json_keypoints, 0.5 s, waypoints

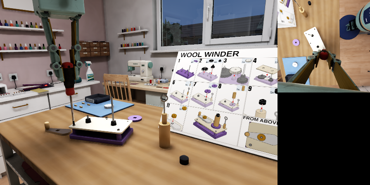R 573 166 218, 0 0 -100, -93 37 0, 31. Base. Camera 208 -296 270, 84 49 -22, 50 -87 -4
{"arm": {"points": [573.3, 166.0, 338.4, 596.8, 157.1, 218.4, 549.8, 175.8, 218.4]}, "base": [0.0, 0.0, 0.000]}

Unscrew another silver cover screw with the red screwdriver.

{"arm": {"points": [575.8, 166.8, 336.3, 585.1, 171.1, 216.3, 566.9, 162.2, 216.2]}, "base": [-0.1, 0.1, 0.000]}
